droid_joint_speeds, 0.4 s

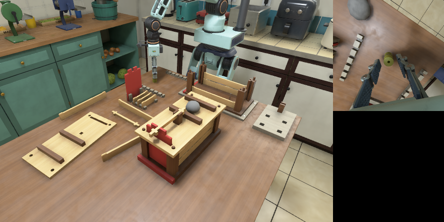R joints 8 43 -7 105 8 33 25, 500 -113 60, -1 0 -100, -70 -71 0, 48. Torso joints 393. Base. Camera 1339 662 625, -62 -50 -60, -63 77 0

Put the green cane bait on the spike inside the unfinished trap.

[0.01, 0.04, 0.01, -0.01, 0.01, -0.04, -0.01, 0.65, 0.000, 0.000, 0.000, 0.000]
